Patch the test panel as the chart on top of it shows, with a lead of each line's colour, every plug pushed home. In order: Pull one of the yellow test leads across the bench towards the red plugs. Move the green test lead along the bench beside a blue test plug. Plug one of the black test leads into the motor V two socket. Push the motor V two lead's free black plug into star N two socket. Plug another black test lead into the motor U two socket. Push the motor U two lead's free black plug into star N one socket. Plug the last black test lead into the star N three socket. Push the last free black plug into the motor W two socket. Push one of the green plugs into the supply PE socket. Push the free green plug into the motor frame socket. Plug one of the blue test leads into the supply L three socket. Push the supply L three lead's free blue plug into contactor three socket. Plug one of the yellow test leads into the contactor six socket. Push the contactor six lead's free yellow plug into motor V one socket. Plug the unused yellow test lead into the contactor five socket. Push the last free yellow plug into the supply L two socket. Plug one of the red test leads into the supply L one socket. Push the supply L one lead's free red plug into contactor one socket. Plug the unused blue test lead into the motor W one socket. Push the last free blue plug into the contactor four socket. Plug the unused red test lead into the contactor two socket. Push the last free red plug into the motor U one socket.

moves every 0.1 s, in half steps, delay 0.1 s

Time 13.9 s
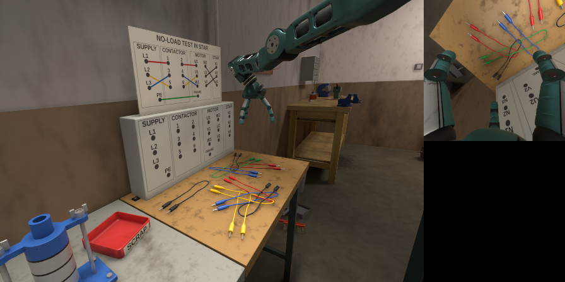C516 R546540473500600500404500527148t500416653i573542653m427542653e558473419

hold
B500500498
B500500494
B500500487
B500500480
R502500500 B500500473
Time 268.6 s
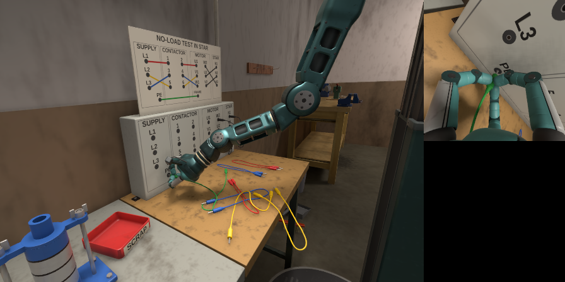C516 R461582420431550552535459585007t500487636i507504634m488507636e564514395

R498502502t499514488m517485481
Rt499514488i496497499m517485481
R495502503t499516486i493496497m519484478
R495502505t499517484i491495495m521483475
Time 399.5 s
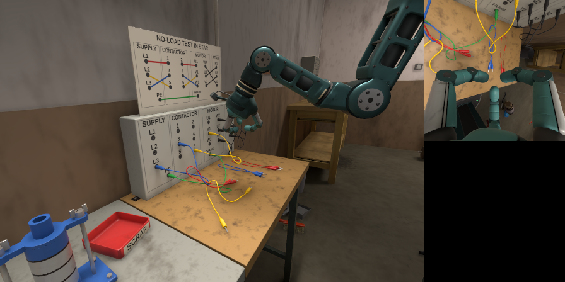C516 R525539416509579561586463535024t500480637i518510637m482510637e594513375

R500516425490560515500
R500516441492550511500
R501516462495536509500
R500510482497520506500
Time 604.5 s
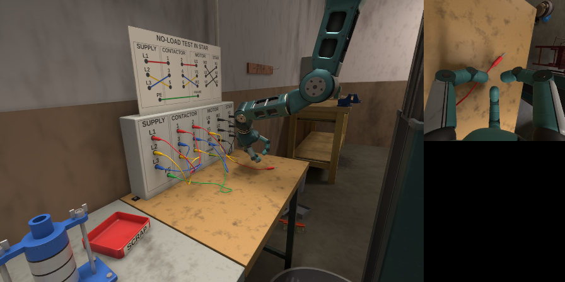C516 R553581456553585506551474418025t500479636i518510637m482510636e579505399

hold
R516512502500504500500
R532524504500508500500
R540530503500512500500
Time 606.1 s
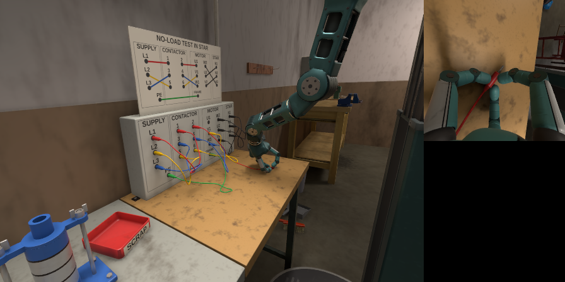C516 R565596457553585499541473413013t500485636i512507636m487508636e578505402

Rt500499500i501500500m501499500
Rt500501498i498499498m502499498
Rt500502497i496497497m504498497
Rm503498498
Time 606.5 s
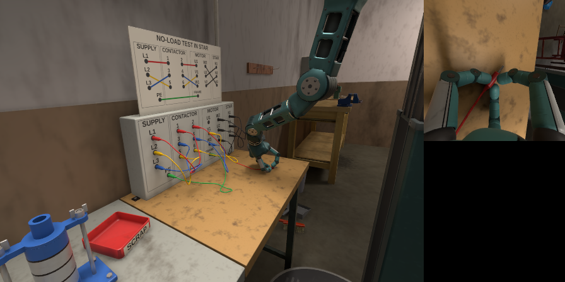C516 R565596457553585499541473413011t500485636i512507635m488507636e578505402

Rt500503498
Rt500504498m504498498
R502496498t500505497m504497497
R502488498m505497497
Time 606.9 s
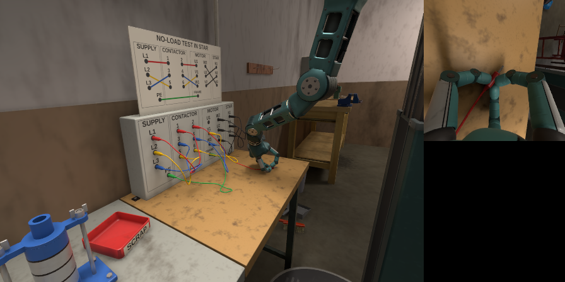C516 R565595457553585499541473413009t500485636i509505633m488507636e579505402

R502478500i500500501m504497497
R500472500500502500500t500504497i501500502m503497498
R496458501500508500500i502500502m503497498
R490446503500518498500m503497497
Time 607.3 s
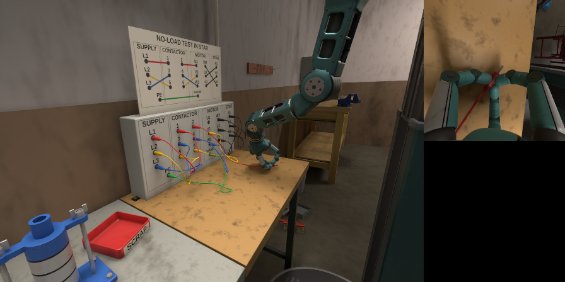C516 R566591457553585498540473412009t500485636i509505634m488507636e580505400

R481442505500538498500i501500500m503497497
R475444509500558498500i500499500m504496497
R468448512498570498500t500504497i499498500m504496497
R466452510499572496500i499499500m503496497
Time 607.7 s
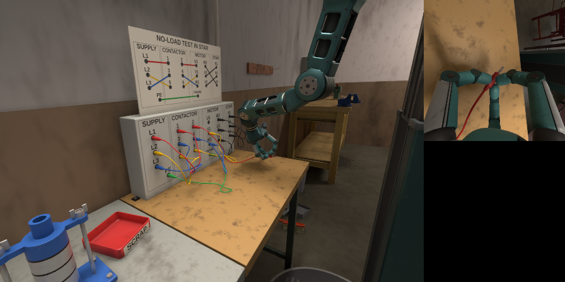C516 R562579458550585483512474404010t500485636i510506635m488507636e577505403

R466456510499572496500i499499500m504496497
R467460508498572498500i501499500m503496497
R467462508501570504500m503496497
R469464508507568509500i501500501m503496497
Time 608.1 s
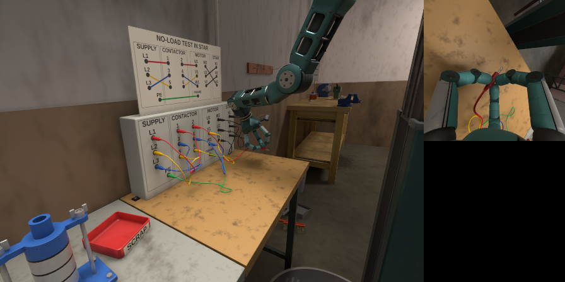C516 R554571459536584459463473411009t500486636i509505635m488507636e567499416

R469466506512568516500i501500501m503496497
R469468506516568518500i501500501m503496497
R469470504511568520500i501499500m503496497
R469470506509566521500i500499500m503496497
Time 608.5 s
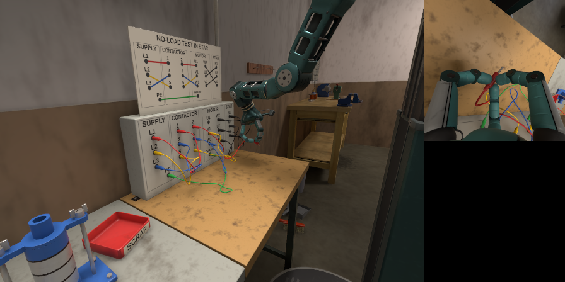C516 R546563460501590457424472441010t500486636i510506636m488507636e569498420

R469472506514560528500i500499500m503496497
R469476504522556533500i500499500m503496497
R470476500521556537500i500499500m504495497
R467474502515558538500t500505497i495497496m506496496
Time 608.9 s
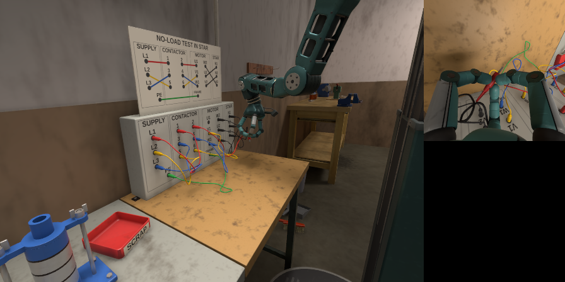C516 R539558462470591473414462467010t500486636i510506636m488507636e573501416

R467476504505562537500t500504498i496497497m505497497
R467480506497562534500i497498498
R467482506489562533500
R467482506485562532500
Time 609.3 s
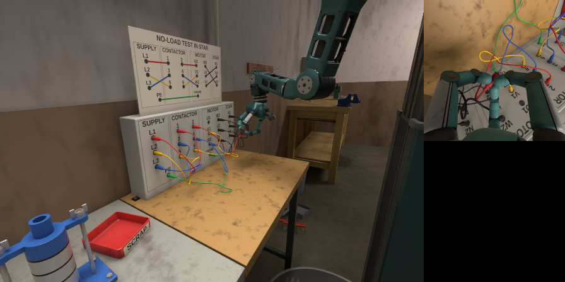C516 R531553463441581496419441503007t500486636i507504633m488507636e580504408

R469482504480564530500
R469484504474562527500
R469484506469560522500
R469484508465560519500
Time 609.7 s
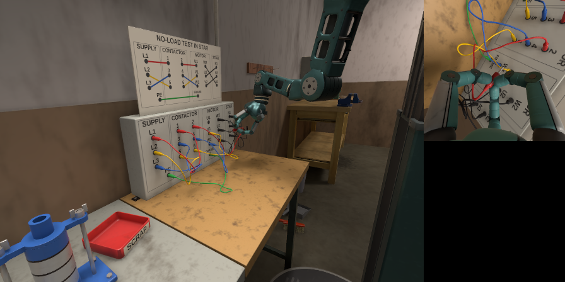C516 R525549464428568514443431544007t500486636i507504633m488507636e582505404

R466484510461560517500
R464484509460558515500
R460482511458556508500m506497496
R456482510455556502500t500505497i498499500m507496496
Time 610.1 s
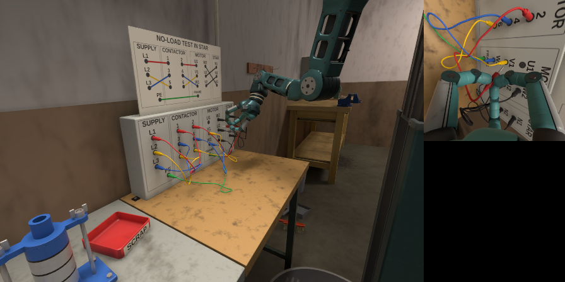C516 R517546467429566526477443579007t500486636i507504633m488507636e582505405

R449484515458556494500i498499499m507496495
R447488519465554489500
R451494520479546493500
R461500517492534499500t500504497i501501501m505497496
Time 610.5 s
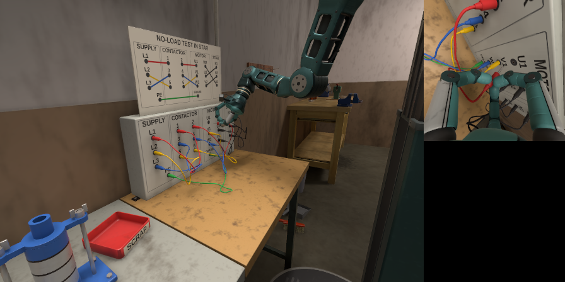C516 R507543470444576532509467594006t500486637i506503632m488507636e576503411

R481502509500518500500
R495500503i502501502
hold
hold
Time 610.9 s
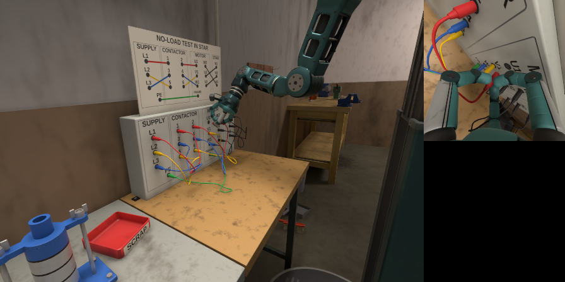C516 R504543472448577538520468593007t500486637i507504634m488507636e574502412

Ri499500500
hold
hold
R497498504495510509500
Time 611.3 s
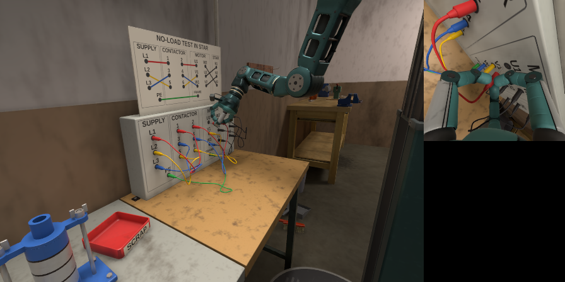C516 R504543472448577538520468593007t500486637i507504634m488507636e574502412

R497496506492520517500
R497498506494516513500
R495498503
R495500503
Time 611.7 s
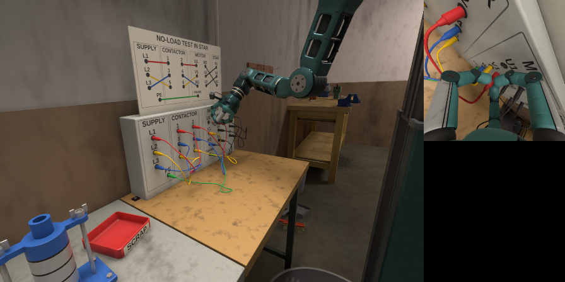C516 R503543473446574540531474591007t500486637i507504634m488507636e575503411

R494500503
R495500503
R495500503
hold
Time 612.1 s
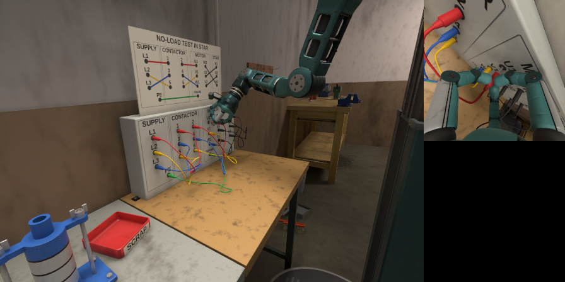C516 R502543474446574540531474591007t500486637i507504634m488507636e575502412

hold
hold
R502500498
R504500499
R504502499
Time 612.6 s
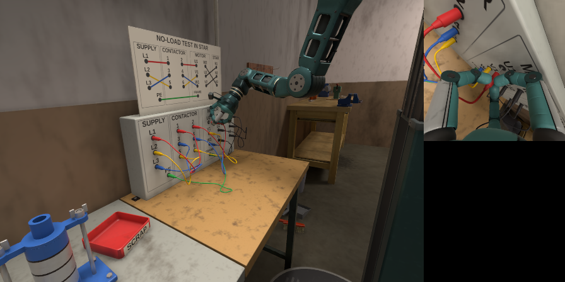C516 R502543474446574540531474591007t500486637i507504634m488507636e575502412

R502502500
hold
R498500502
R497500504
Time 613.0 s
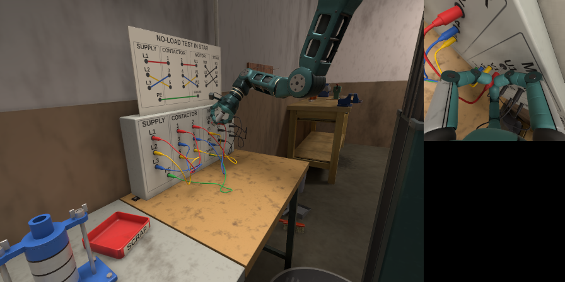C516 R502543474446574540531474591007t500486637i507504634m488507636e575502412

R495500503
R495500503
hold
R498500502
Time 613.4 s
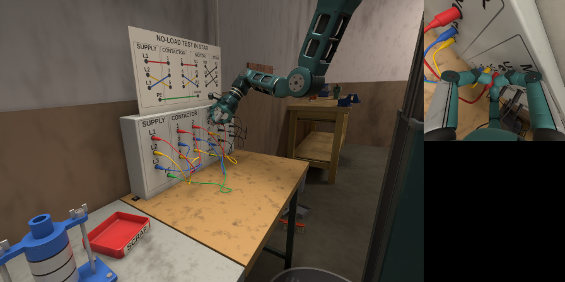C516 R502543474445574540531474591007t500486637i507504634m488507636e574502412

hold
hold
hold
R498498500495504493500t500506496i496498497m508495495
R498496498493508491500t500510493i492495493m512493490
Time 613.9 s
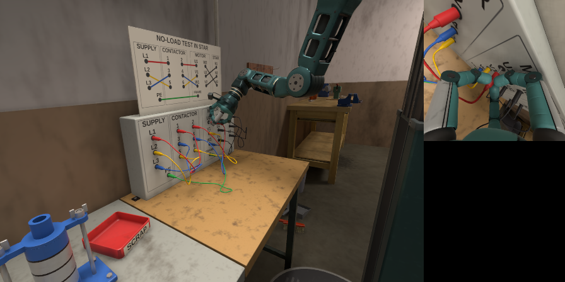C516 R502543474446574540531474591007t500486637i507504634m488507636e574502413

R498496498500508502500t500511492i491495492m514492489
R500498498512504518500i494497496
R502500498519500527500i499499502
R502498500522500529500i502501505m514491488
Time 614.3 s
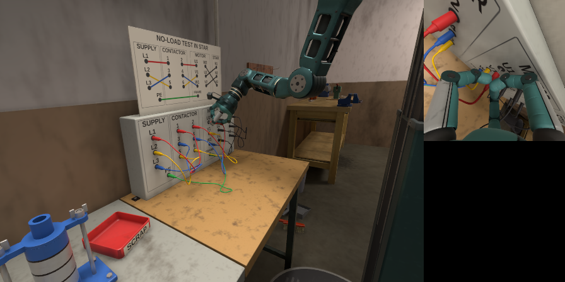C516 R501543474444571544536473589002t500486637i500500627m488507636e575503411

R500498500522500529500t500512491i503502506m514491487
R500498500519500525500
R500500502507500509500t500512490i500500502m514490487
R498500502497500495500i497498498m514490487
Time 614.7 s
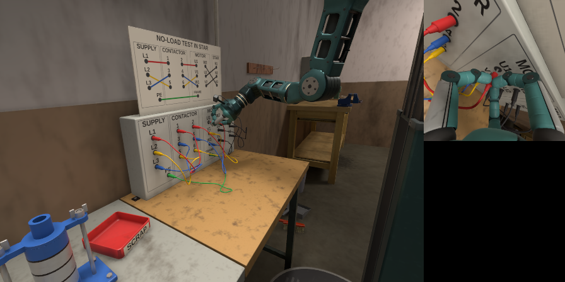C516 R501542474433553552541468586005t500485637i504502632m488507637e581505403

R498500502495500491500t500513489i495497496m514490486
R498500502497500495500t500514488i494496495m516489484
Rt500516487i492495495m518488482
Rt500514488i495497498m516488484
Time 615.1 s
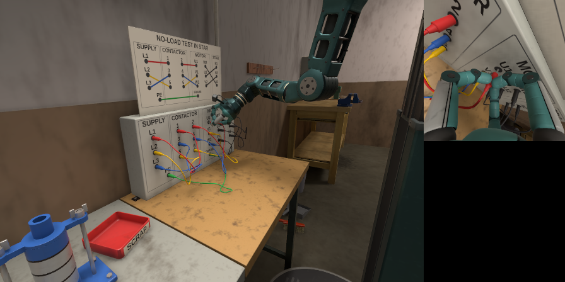C516 R501542474435557550539469586004t500485637i503502631m488507636e580505404

R500500500t500516486i494497497m518487482
Rt500517485m518487481
Rm518487481
Rt500513489i499499502m514489486
Rt500513488i500499502m514488485
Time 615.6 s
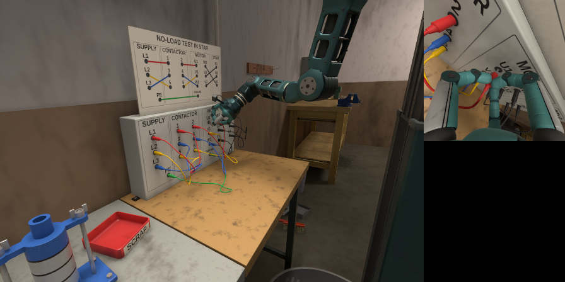C516 R501542474435557550539469587004t500485637i502501630m488507636e580505404

Rm514488485
Rm514488486
R502500502t500515487i495497498m516487483
Rt500516486m516487483
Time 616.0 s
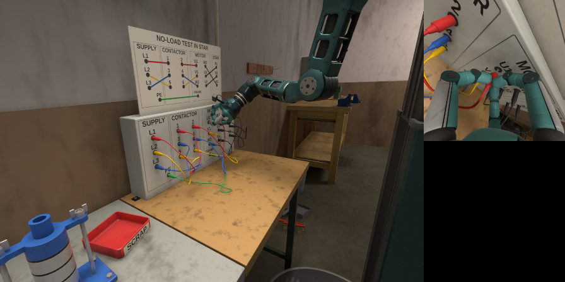C516 R501542474435557550540469586005t500485637i504502632m488507636e580505404

R500498502m516487482
R500498502m516487482
R497498504i494496497m517486482
R497500504t500518484i492495495m519485479
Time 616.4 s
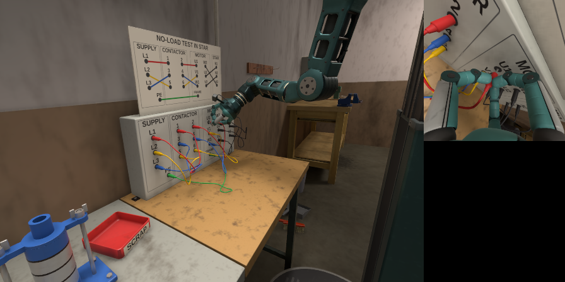C516 R501542474435557550539469587005t500485637i504502632m488507636e580505405

R497502506t500520482i490494493m521484476
R497502506t500521480i489493492m522483474
R495500505i490494493m522483474
R493498505i491494495m522483474
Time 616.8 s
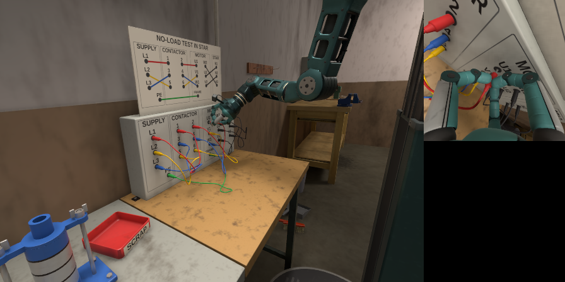C516 R501542475435558550539469587004t500485638i503502631m488507636e580505405

R493498507t499522478i494496498m522483474
R495496507i495497500m522483474
R495496505t499521478i496497501m522483474
Rt499522477i497497501m522483473
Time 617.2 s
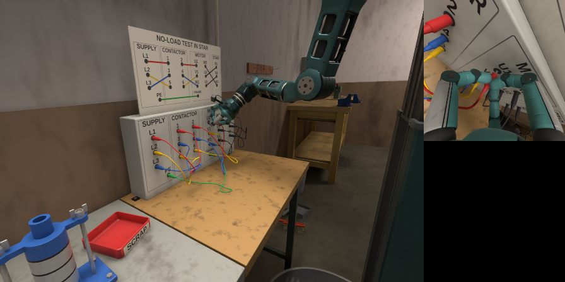C516 R500543475435558550539469587002t500485638i501500629m488507636e579504406

Ri497498502m522482473
Ri498498502m522482472
Rt499521477i498498503m522482472
Rt499521477i499498503m522482472
R500500500500500500500t499521477i499499504m522482472
Ri500499505m522482472
Rt499522476i500499505m522482472
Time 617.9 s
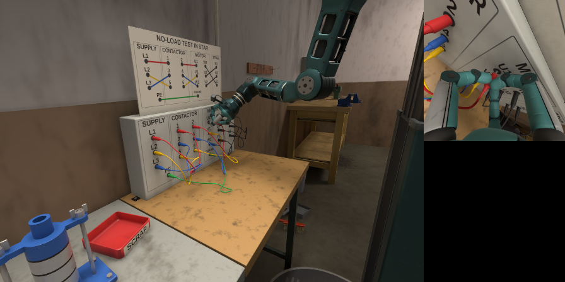C516 R500543475435558550539469587002t500485638i501500629m488507636e579504406

Rt499522476i501499506m522482472
Rt499522476i501500506m522482471
Rt500513489i500500503m513489487
R500498502t500499500i499500500m501500500
R499496504502500502500i501500500m499500500
Rt500498500i502501500m498501500
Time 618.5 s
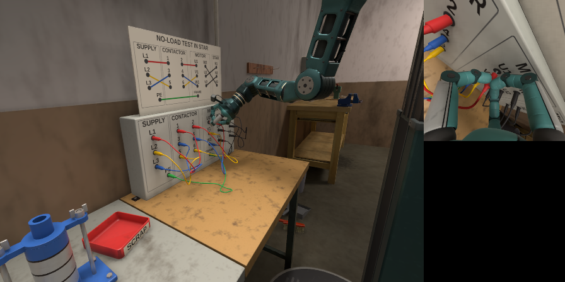C516 R500543475435558550539469587002t500485638i501500629m488507636e579504406

Rt500498500m498501500
Rt500497500i503502501m498501500
Rt500496499i509505504m496502500
Rt500498499i511506505m498501500
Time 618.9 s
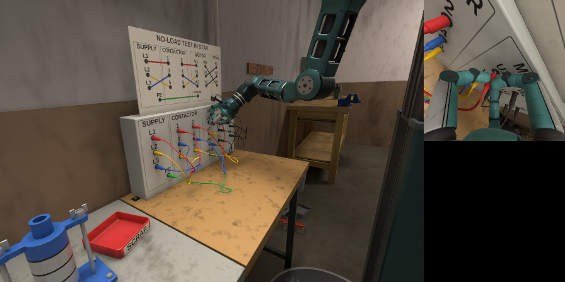C516 R500542476435557550539469587007t500483638i502501629m486508637e579504406

Rt500500499i510506505
Ri507504504
R500500498502500500500
R503502496506498503500
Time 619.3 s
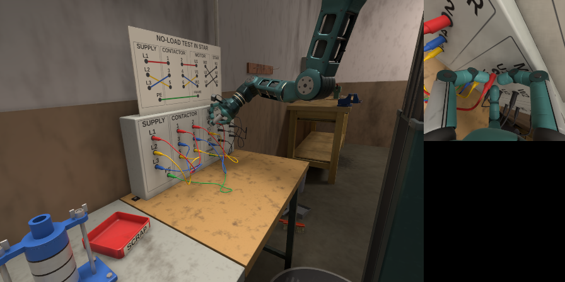C516 R500542476435557550539469587018t500481637i514508635m484509637e579504406

R509506491515494508500
R518510484528490516500
R523512479532488518500t500506500i496498501m504497500
R521510483528490516500
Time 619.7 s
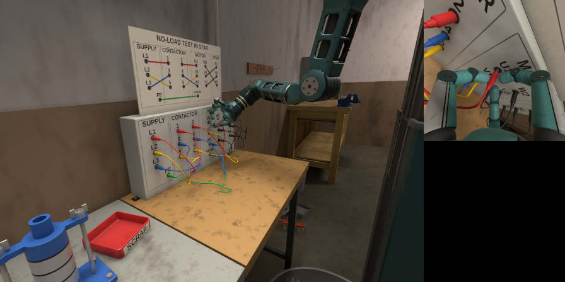C516 R502543474428545554538460584019t500481637i515509636m484509637e583506399

R514506488519494509500t500506500i496498500m505497500
R505502495510498503500t500505500i495497500m505497500
Rt500505500i495497500m505497500
R498500502t500505500m505497500
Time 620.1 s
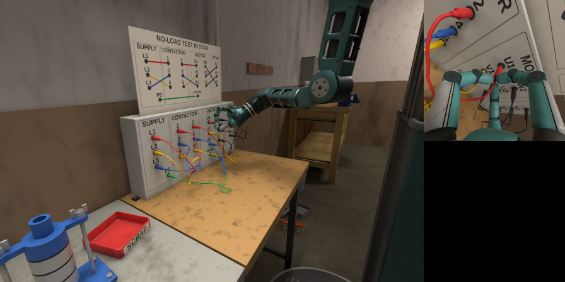C516 R504544472424534555537453580007t500488637i511506637m489506637e585506396

R498500502t500505500i495497500m505497500
R493500505t500500499i495497499m505497499
R486500510i495497499m501499499
R482500514
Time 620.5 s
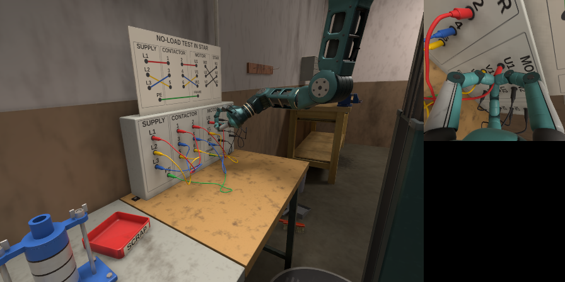C516 R504544472424534555537453580000t500491638i507504638m492504638e585506397

R477498517t500509495i490495492m511494491
R477498517t500516489i484491484m520489482
R475498519t500520484i478488476m526485474
R475502519t500519485m525486475
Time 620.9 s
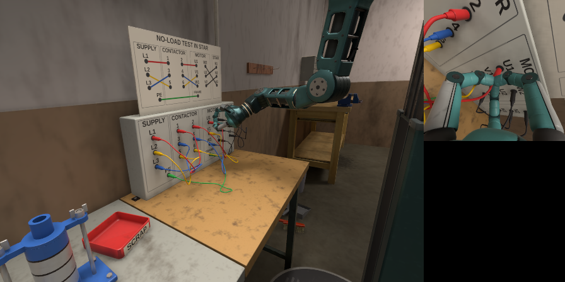C516 R502543473424534555537453580000t500492636i504502636m492504636e584506399

R480500515i478487477m523487477
Rm523487478
hold
hold
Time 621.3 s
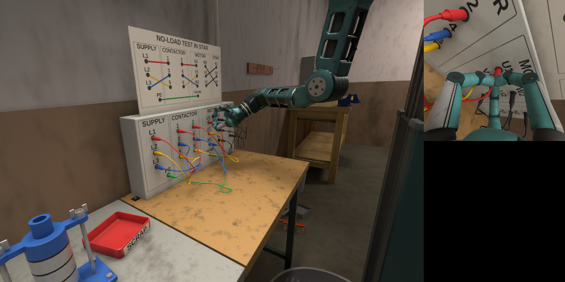C516 R501543474424534555537453580000t500493635i505503635m494503635e583506400

hold
R493502505
R505504497t500517486i479488478m522487478
R507504493t500510491i486492485m515491485
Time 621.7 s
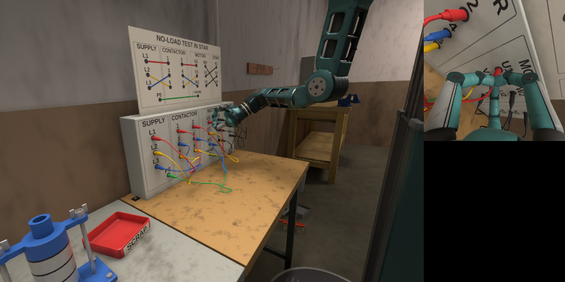C516 R502543474424534555537453580000t500493635i505503635m494503635e583506399

R509502493t500497498i500500496m501500496
R511500491t500488501i512507501m490506501
Rt500486501i514508501m487507501
R512502489t500487502m487507502
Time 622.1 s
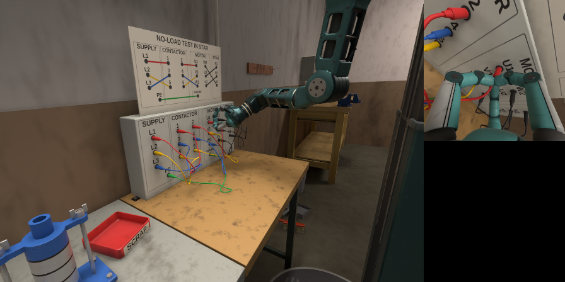C516 R502544473424534555537453580002t500489635i508504635m492505635e584506398

R509498493t500495501i505503501m494504501
R514490490t500499500m499501500
R520480487498500500500t500502500m501499500
R527470481491500491500
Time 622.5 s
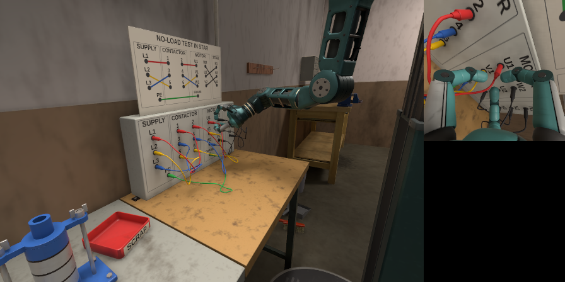C516 R506543471424535555537453580026t500478637i518510636m481511636e587506394

R529462478487500480500
R534460476483500475500
R534460476481500473500
R531460478479500473500
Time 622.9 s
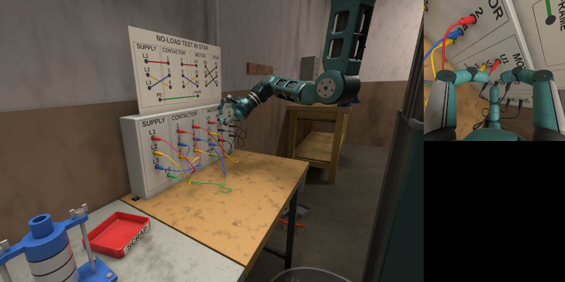C516 R512535466430549551531457585024t500480637i518510636m482510636e587506393

R529462480481500475500
R518476486488500484500
R507490495
hold
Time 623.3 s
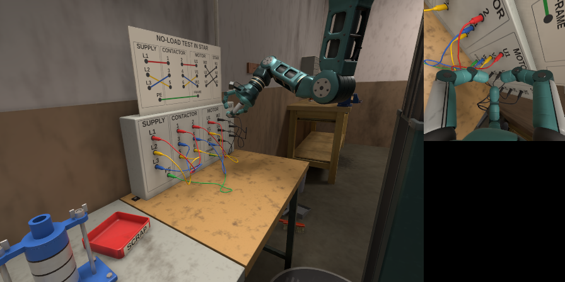C516 R517530462438564545525462589024t500480637i518510636m482510636e586506395

R500500500
hold
hold
R518500486t500494500i505503500m495503500
R538500471t500488500i510506500m490506500
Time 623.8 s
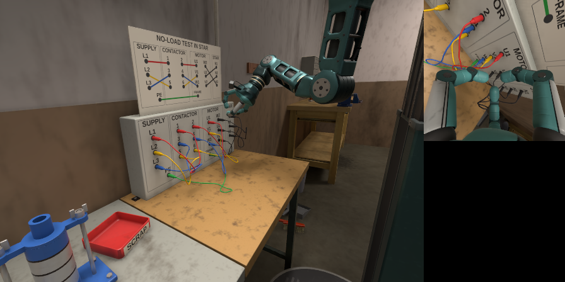C516 R518530462438564545525462589025t500479637i518510636m482510636e586506396

R552500463t500486505i514508507m486508507
R552500463t500485512i515509514m485509514
R549500464t500490512
R547500466
